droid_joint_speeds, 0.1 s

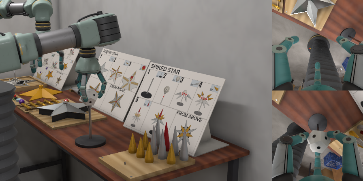R joints 101 22 -103 93 -110 98 -54, 518 -85 172, 0 -1 -100, 6 -100 1, 58, tips 0 -34 146, 33 18 146, -33 19 146. L joints 104 35 -92 102 -116 115 -15, 489 160 252, 0 0 -100, 71 -70 0, 113, tips 0 65 146, 56 -32 147, -56 -32 147. Torso joints 381. Base. Camera -465 -1342 595, 68 69 -25, 72 -70 0

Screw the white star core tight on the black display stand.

[-0.11, 0.00, 0.15, -0.02, -0.19, 0.19, 1.94, 0.70, 0.000, 0.000, 0.000, 0.000, 0.000, 0.000, 0.000, 0.000, 0.000, 0.00, 0.00, 0.00, 0.00, 0.00, 0.00, 0.00, 0.20, 0.000, 0.000, 0.000, 0.000, 0.000, 0.000, 0.000, 0.000, 0.000, 0.000, 0.000, 0.000, 0.00]
